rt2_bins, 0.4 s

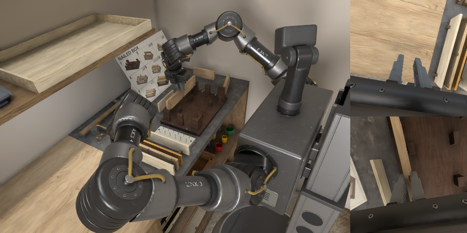R 594 -169 920, 2 -26 -97, -100 -9 0, 11. L 437 377 983, 34 3 -94, 8 -100 0, 21. Base. Camera -72 669 1589, 51 -59 -62, -80 -60 -9

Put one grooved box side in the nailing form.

0 129 129 115 126 127 128 254 128 128 128 128 128 128 206 128 128 128
